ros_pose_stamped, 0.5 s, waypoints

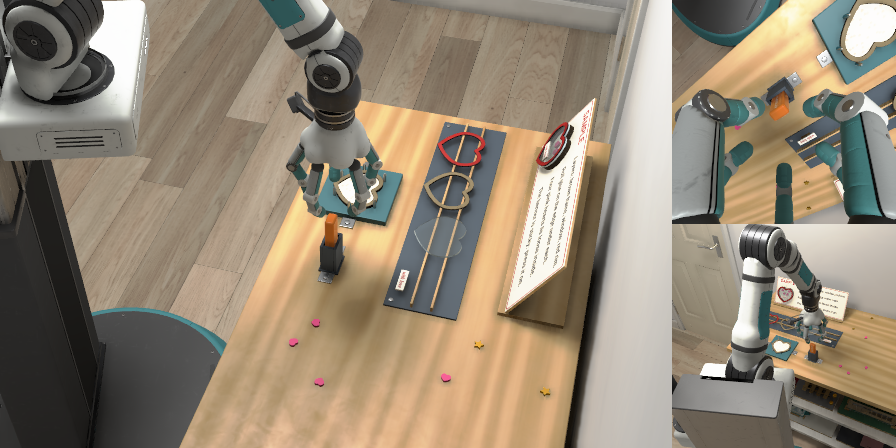R 468 -137 159, 0 0 -100, 95 -33 0, 69, tips 0 -43 147, 40 -13 147, 25 35 147, -25 35 147, -40 -13 147. Base. Camera 409 -1326 1273, 4 71 -70, 100 -6 -1
pose: {position: {x: 0.4683, y: -0.1373, z: 0.1591}, orientation: {x: 0.814, y: 0.580, z: 0.001, w: 0.001}}
gripper: {position: 0.0695}
thumb: {thumb_x: 0.0000, thumb_y: -0.0427, thumb_z: 0.1468}
index: {index_x: 0.0404, index_y: -0.0130, index_z: 0.1469}
middle: {middle_x: 0.0250, middle_y: 0.0347, middle_z: 0.1469}
ring: {ring_x: -0.0250, ring_y: 0.0347, ring_z: 0.1469}
little: {little_x: -0.0401, little_y: -0.0130, little_z: 0.1469}
base: {forward: 0.0000, left: 0.0000, turn_left: 0.000}

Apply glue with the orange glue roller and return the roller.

pose: {position: {x: 0.4617, y: -0.1368, z: 0.1230}, orientation: {x: 0.819, y: 0.574, z: 0.000, w: 0.001}}
gripper: {position: 0.0508}
thumb: {thumb_x: 0.0000, thumb_y: -0.0333, thumb_z: 0.1468}
index: {index_x: 0.0313, index_y: -0.0105, index_z: 0.1469}
middle: {middle_x: 0.0196, middle_y: 0.0269, middle_z: 0.1469}
ring: {ring_x: -0.0196, ring_y: 0.0269, ring_z: 0.1469}
little: {little_x: -0.0310, little_y: -0.0095, little_z: 0.1469}
base: {forward: -0.0002, left: 0.0001, turn_left: 0.000}
